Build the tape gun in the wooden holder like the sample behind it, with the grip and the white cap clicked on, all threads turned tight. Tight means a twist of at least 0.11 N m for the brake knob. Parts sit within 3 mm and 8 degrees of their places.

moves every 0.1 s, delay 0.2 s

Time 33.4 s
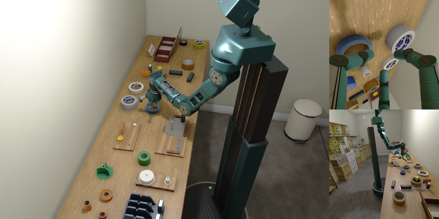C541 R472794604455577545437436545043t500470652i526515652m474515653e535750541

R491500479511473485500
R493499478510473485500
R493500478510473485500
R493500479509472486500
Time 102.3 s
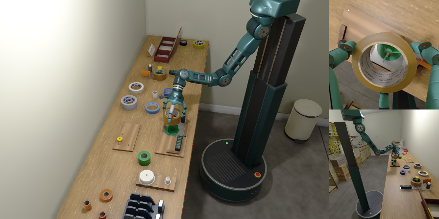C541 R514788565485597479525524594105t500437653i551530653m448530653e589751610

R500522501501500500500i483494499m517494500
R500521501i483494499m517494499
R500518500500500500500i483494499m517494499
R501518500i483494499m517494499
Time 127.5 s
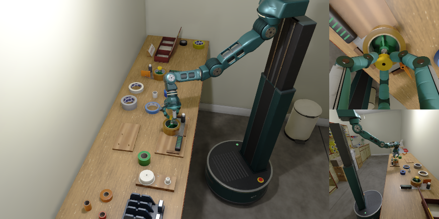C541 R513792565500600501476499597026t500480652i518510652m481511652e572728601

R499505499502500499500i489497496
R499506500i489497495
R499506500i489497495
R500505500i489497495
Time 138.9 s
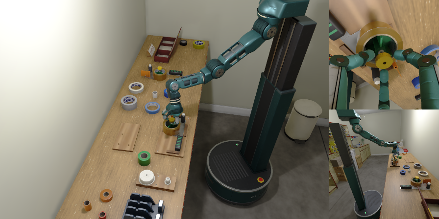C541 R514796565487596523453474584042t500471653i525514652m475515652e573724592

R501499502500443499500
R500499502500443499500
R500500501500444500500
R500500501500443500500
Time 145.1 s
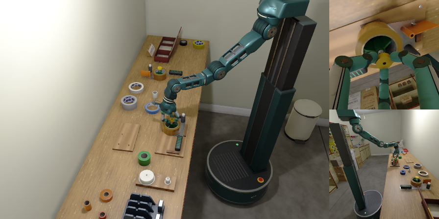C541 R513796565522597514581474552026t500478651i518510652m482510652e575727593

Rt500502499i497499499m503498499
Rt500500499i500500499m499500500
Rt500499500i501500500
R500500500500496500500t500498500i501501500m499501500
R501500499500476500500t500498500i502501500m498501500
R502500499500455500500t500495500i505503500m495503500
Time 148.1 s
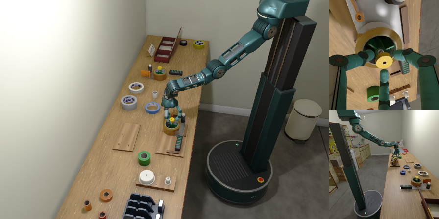C541 R513796565517596480560474425042t500471652i525514652m475515653e573724591

R500500498500443501500
R500500499500447500500
R499500500500467500500
hold
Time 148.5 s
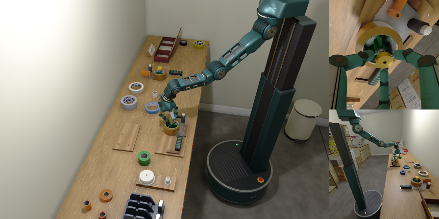C541 R513796565526597502596474506042t500471652i525514652m475515653e575727592

hold
R500500501500500500500
hold
hold
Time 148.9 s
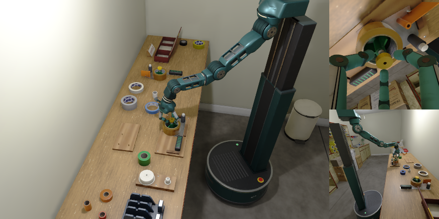C541 R513796565525597507594474524042t500471652i525514652m475515653e575727592

Rt500502501i498499500m503499500
R501500500t500507501i496498500m504497500
Rt500510500
Rt500506500i496498500m505497500
Rt500502500i496498500m505497500
R500500500500504500500t500500499i496498500
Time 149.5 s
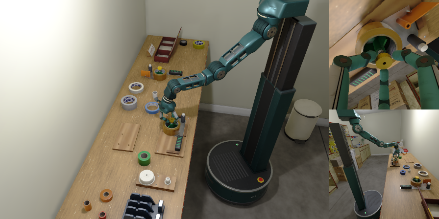C541 R513796565525597507594474524033t500476653i522513652m478513653e575727592

R501500501500523500500t500504499i498499499m503498499
R501500502500545500500t500509496i492495496m509495495
R501500502500555500500t500514494i487492493m514492492
R501500502500557500500t500512495i489494495m511493494
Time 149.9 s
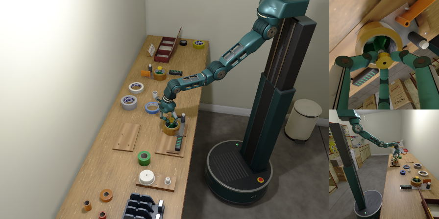C541 R513796565526597501597474501029t500477653i519511652m481511653e575727592

R501499501500557500500t500513495i488493494m512493494
R502499501500557500500t500514495i487492493m514492493
R502499500500557500500t500514494i486491492m514491492
R502499500500557500500i486491492
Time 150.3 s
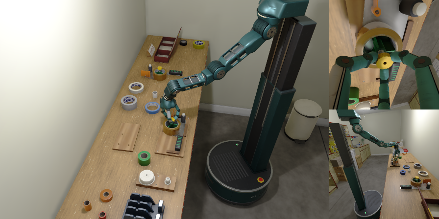C541 R513796566518597481565474428026t500479652i519511652m482511652e574725591

R502499499500557500500
R502499499500557500500
R502499499500557500500
R501499499499557500500
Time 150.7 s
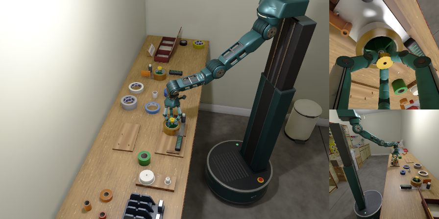C541 R514796566497597475489474404026t500479652i519511652m482510652e572722590

R501499498499556500500
R501499498500556500500i486491493m514491493
R500499497500557500500i486491493
R499499497499557500500i486491493
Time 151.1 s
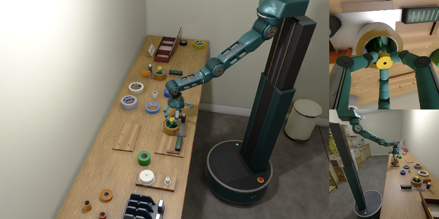C541 R514796566480597483427474437026t500479652i519511651m482510652e571721590

R499499498499557501500i487491493m514491492
R499499498499557501500i487491493m514491492
R499499498500557500500i487490493m514491492
R498499498500557500500i487490493m514491492
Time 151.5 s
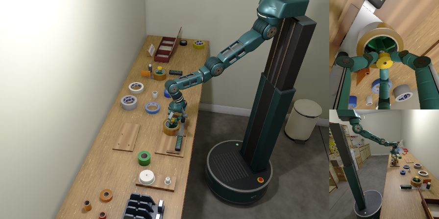C541 R514796565474597504404474513026t500479652i519511652m482511652e571720591

R498499499500557501500i487490493m514491492
R498499499500557501500i487490493m514491492
R498499500500557501500i487490493m514491492
R498499501500557501500i487490492m514491492
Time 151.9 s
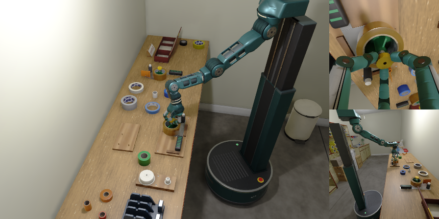C541 R514796565486596522447474581026t500479652i519511652m482511652e572723592

R498499501500556501500i487490492m514491492
R498499501500556501500i487490492m514491492
R498499502500557500500i487490493m514491492
R499499502500553500500i487490493m514491492
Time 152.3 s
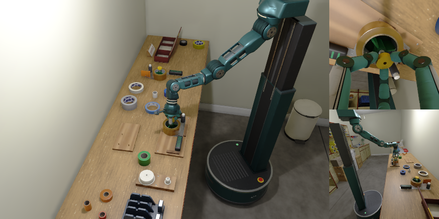C541 R514796565507596525526474593026t500479652i519511652m482510652e574726593

R499499501500533501500i487490493m514490492
R500499500501512501500i487490493m514490492
Ri487489493m514490492
Rt500512495i489491494m511492494
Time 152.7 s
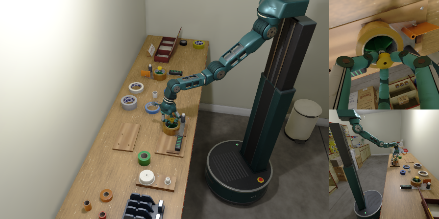C541 R513797565521597514580474554026t500479652i519511652m482510652e575728593

Rt500510496i492492495m509493495
Ri492492495m509493495
Rt500505498i496496498m505496498
Rt500501500i499500500m501500500
Rt500499500i501500500m499500500
Rt500499500i501501500m499501500
R501500500500487499500t500498499i501501499m498501499
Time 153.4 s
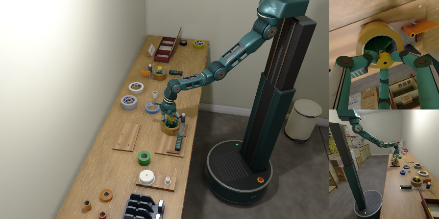C541 R513796565521597514581474552028t500478653i520511652m481511653e575728593

R502500499500465499500t500498499i502501499m498501499
R502500499500449499500t500494500i505503500m495503500
R502500499500444500500
R501500500499443500500
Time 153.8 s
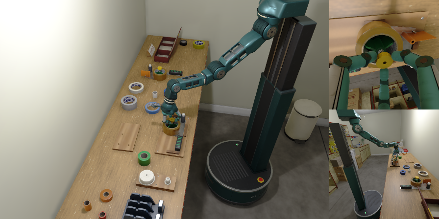C541 R514796565516596521559473576033t500476652i522513652m479512652e575727593

R502500500499443500500
R501499501500443500500
R501500501500443500500
R501500501500443499500
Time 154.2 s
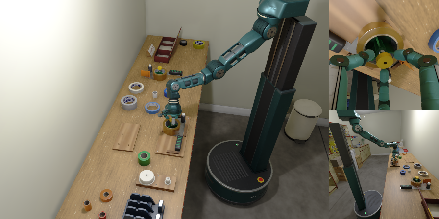C541 R514796565495597526482474595042t500471653i526515652m475514652e574726593

R501500501500443499500
R501500501500443500500
R501499502500444500500
R501500502500444500500
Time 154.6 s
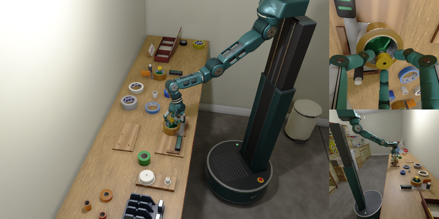C541 R514796565477597513416474548042t500471653i526515652m475514652e571722592

R500500501500443500500
R500500501500443500500
R499499501501443500500
R499499501501443500500
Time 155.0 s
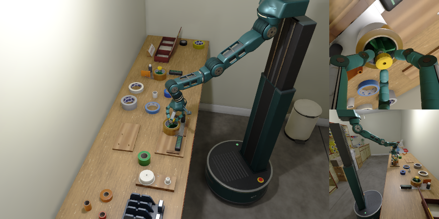C541 R514796565475596491409474469042t500471653i526515652m475514652e571721591

R499499500500443500500
R499500500500443500500
R499501500500444500500
R499501500501443500500
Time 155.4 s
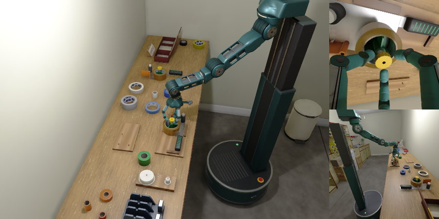C541 R513796566490596476463474411042t500471653i526515652m475514652e571721590

R498500499501443500500
R499500498500443500500
R499500499500444500500
R499500499500444500500
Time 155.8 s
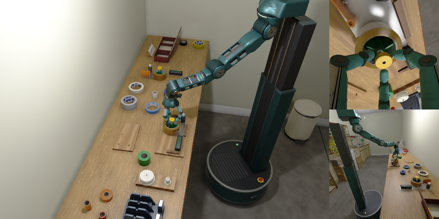C541 R513796565512597477543474414042t500471653i526515652m475514652e573723590

R499499499500443500500
R500500499500443500500
R500500499500443500500
R500500499500456501500
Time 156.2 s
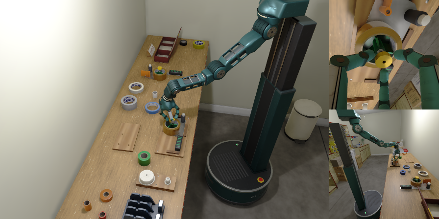C541 R513796565526596494593474476042t500471653i526515652m475514652e574726591

R499500500499479501500
hold
hold
R500500500500500500500
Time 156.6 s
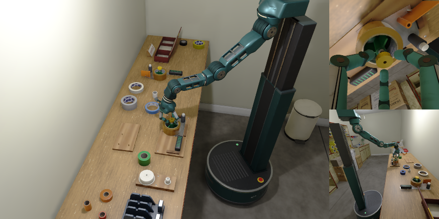C541 R513796565525597506594474524042t500471653i526515652m475514652e575727592

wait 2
Rt500505500i496498500m504498500
Ri491495500
Rt500505500m504498500
Rt500505500i496498500m504498500
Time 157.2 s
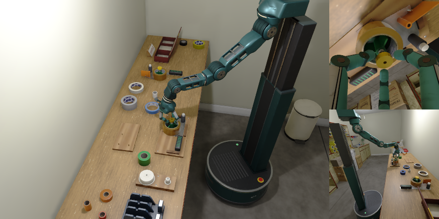C541 R513796565525597506594474524038t500473653i524514652m476514652e575727592

Rt500505500i501501500m504498500
R500500500500504500500t500501500m504498500
R501500501500523499500t500505498i492496497m505497498
R502500502500545499500t500509496i487493495m509495495
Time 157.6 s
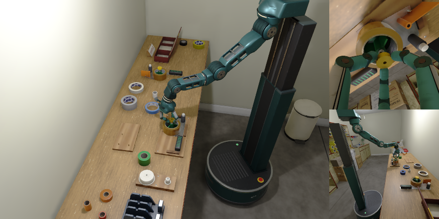C541 R513796565525597506594475523030t500477653i521512653m481511652e575727592

R501501502500555500500
R501501502501557500500t500510495i488493494m509495495
R502500502501557500500t500511495i487492494m510494495
R502500501500557500500t500512495i485491493m512493494
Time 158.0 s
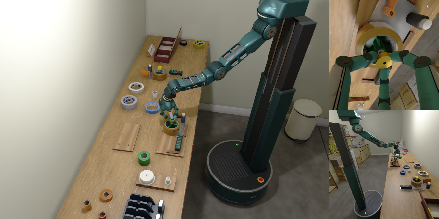C541 R513796566523596487584474452027t500478652i519511652m482510652e574726592

R502500501500557500500t500513494i484491492m514492492
R502500500500557500500m514492493
R502500500500557500500
R502500499500557500500m513492493
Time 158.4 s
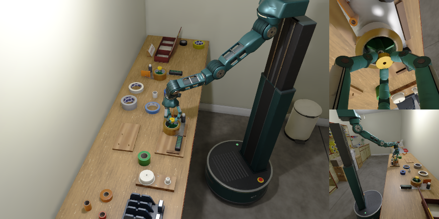C541 R514796566505597474519474405026t500478652i519511652m482510651e573724591

R502500499500557500500
R502500498500557500500
R501500498500556500500
R501500498499556500500
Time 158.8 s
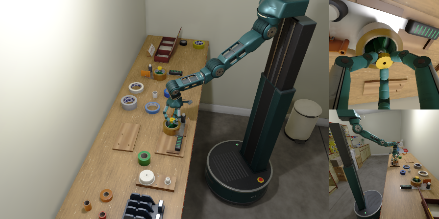C541 R514797566486597478450474417026t500478652i519511652m482510651e572722590

R500500498499557500500
R500500498500557500500
R499500498500557500500
R499500498499557500500m513491493
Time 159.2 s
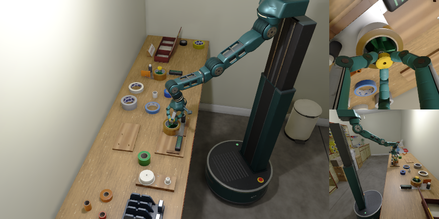C541 R514797565474597496405474483026t500478652i519511652m482510651e571720591

R498500498499557500500m513491493
R498500499500557500500m513491493
R498500499500557501500i484491492m513491493
R498500500500557501500m513491493
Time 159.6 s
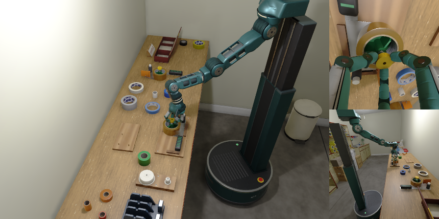C541 R514797565480597517425474560026t500478652i519511652m482510651e571721591

R498500500500557500500m513491493
R498500501500557500500m513491493
R498500501500557501500m513490493
R498500501500556501500m513490493
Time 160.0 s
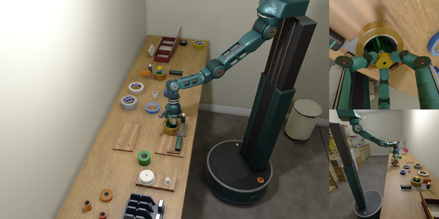C541 R514797565500596526496474596026t500478652i519511652m482510651e573724592

R499500501500556500500m513490493
R499500501500553500500m513490493
R499500501500533500500m512490493
R500500500500512501500m512490493
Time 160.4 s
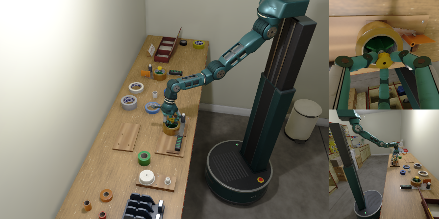C541 R513797565521597516575474561026t500478652i519511652m482510651e575727593

Rt500510496i486492494m510491495
Rt500508497i489494495m508493496
R500500500t500506498i491495497m506494497
Rt500502499i497498499m502498499
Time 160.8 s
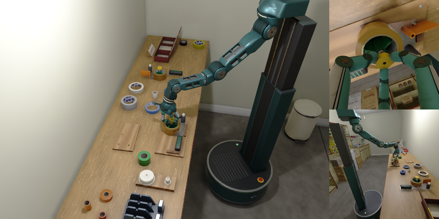C541 R513797565521597514581475552026t500478652i519511652m482510652e575728593

Rt500500499i500500499m499500500
Rt500499500i501500500
R500500500500496499500t500499500i501501500m499501500
R501500500500477499500t500498500i502501500m498501500
R502500499500456500500t500495500i504502500m495503500
R502500499500445500500t500494500
R502500499500443500500i503502500
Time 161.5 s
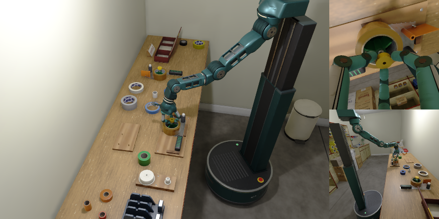C541 R513797565518597519567474570032t500475652i521512652m480512652e575727593

R501500500500443500500t500499500
R501500500500443500500m499501500
R501500501500443500500
R502500501500443499500
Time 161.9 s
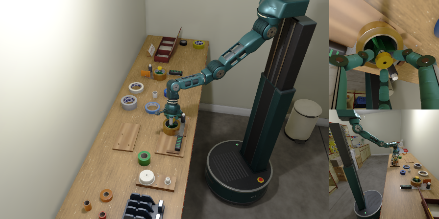C541 R514797565500596527502473596041t500470652i525514652m476514652e574726593

R501499501500443499500
R501499501500443500500
R501500502500443500500
R501500502500444499500
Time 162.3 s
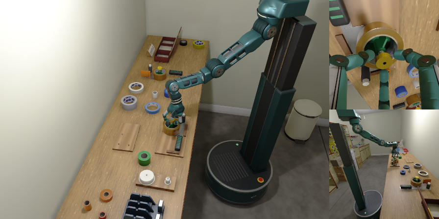C541 R514797565479596516422474557041t500471652i525514652m475514652e571722592

R500499501500444499500
R500500501500443500500
R499500501500443500500
R500500501500443500500
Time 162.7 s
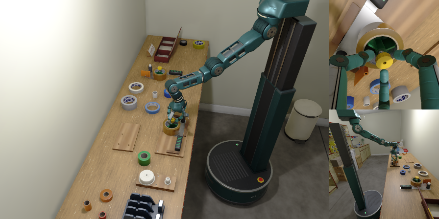C541 R514797566475597494406474479041t500471652i525514652m475514652e570720591

R499499500500443500500
R499500501501443500500
R498499500501443500500
R499501499500443500500
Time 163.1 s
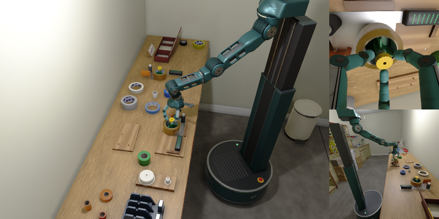C541 R514797566485596478445474421041t500471652i525514652m475514652e571721590

R499501499500443500500
R499500500500443500500
R499499499500444500500
R499500499500444500500
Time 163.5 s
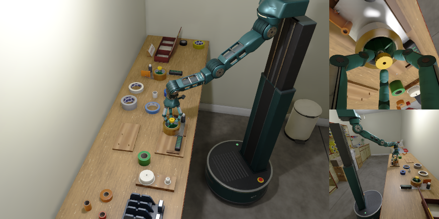C541 R513797566507597475524474406041t500471652i525514652m475514652e573723590

R499501499500443500500
R499500498500443500500
R500500498500443500500
R500500499499447501500
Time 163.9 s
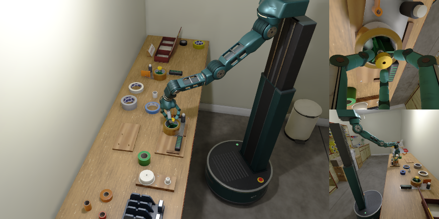C541 R513797565524596488586473456041t500471652i525514652m475514652e574725591

R500500500499467501500
hold
hold
R500501501500500500500
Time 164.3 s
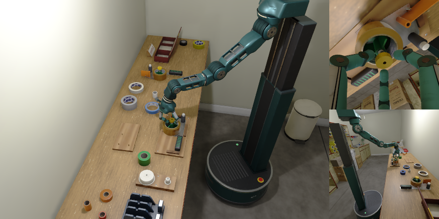C541 R513797565525597506594474523041t500471652i525514652m475514652e575727592

hold
R500500500
Rt500502500i498499500m501499500
Rt500508500i496498500m506496500
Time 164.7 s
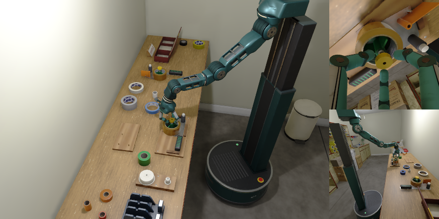C541 R513797565525597506594474524041t500471652i525514652m475514652e575728593

Rt500507500m508495500
Ri496498500m503498500
Rt500499500i496498500m504498500
Rt500499500i496498500m499500500
R500500501500504500500t500504499i497498499m504498499
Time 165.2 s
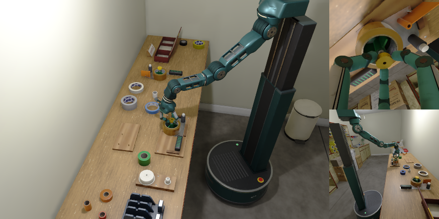C541 R513797565525597506594474524030t500477653i521512652m480512652e575728592

R500500501500523499500t500510496i490494495m511494495
R500500502500545499500t500512495i487493493m514492493
R501500502501555500500t500513494i485491492m516491491
R501499502501557501500t500515494i483490491m518490490
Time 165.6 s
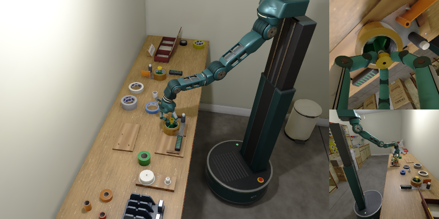C541 R513797565526597503596474510028t500477652i519511652m481511652e575727592

R501499502500557500500t500516493i480489489m520488489
R502499501500557500500t500518492i478487487m523487487
R502499501500557500500t500520490i476486484m525486484
R502499500500557500500
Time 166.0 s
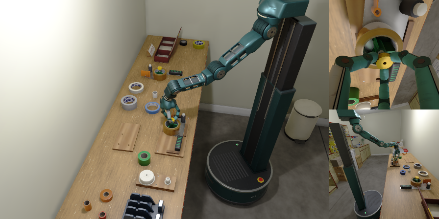C541 R513797566519597483572474436025t500479652i518511652m482510652e574726591

R502499499500557500500
R502499499500556500500m524487485
R502499498499556500500
R501499498499557500500
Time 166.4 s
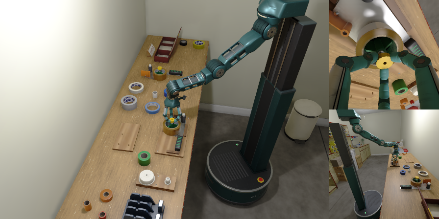C541 R513797566499597474499474403025t500479652i518510651m482510651e572723590

R501499498499557500500
R501499498499557500500
R500499498499557500500
R499499497500557500500t500518492i478488487m522488487
